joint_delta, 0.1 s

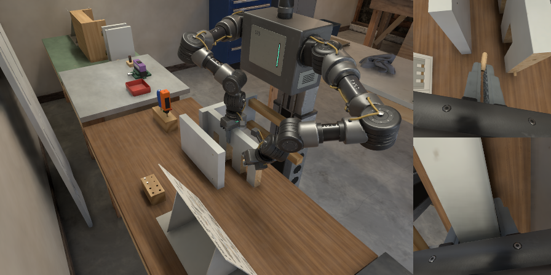R joints 90 -16 -114 105 -66 -6 119, 336 63 140, 0 0 -100, 100 0 0, 35. L joints 70 67 -88 115 -51 14 28, 421 277 189, 0 -63 -78, -95 24 -19, 6. Torso joints 806. Base. Camera 997 930 937, -42 -69 -59, -85 52 -1

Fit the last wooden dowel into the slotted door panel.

R500499500500499501503490 L433608508529581607542494 B500500500
